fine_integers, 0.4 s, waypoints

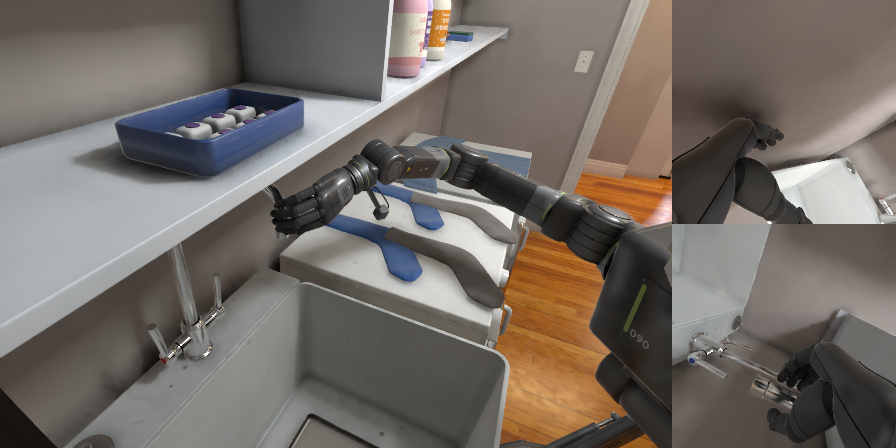R 666 -323 1104, 92 -23 -31, 24 97 0, 36, tips 15 24 124, 21 73 125, 4 75 125, -12 76 122, -28 78 109. L 513 318 1021, 58 -77 -27, -76 -63 17, 96, tips 15 12 123, 21 -106 124, 4 -106 125, -13 -107 122, -28 -104 102. Camera 702 287 1465, -18 -83 -52, -98 20 3
66603,-32293,110410,2313,18779,-1646,3551,1506,2351,12363,2094,7323,12538,412,7480,12502,-1240,7638,12178,-2756,7817,10904,51269,31758,102056,19487,-7647,13512,9600,1502,1195,12310,2112,-10563,12425,399,-10616,12531,-1257,-10691,12154,-2815,-10435,10223

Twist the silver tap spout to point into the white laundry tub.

67308,-32564,110168,2311,18756,-1656,4147,1475,1870,12434,2092,7528,12590,411,7519,12560,-1242,7618,12175,-2751,7850,10905,51234,31769,102066,19475,-7650,13526,9600,1501,1195,12310,2112,-10563,12425,399,-10616,12531,-1257,-10691,12154,-2816,-10435,10223
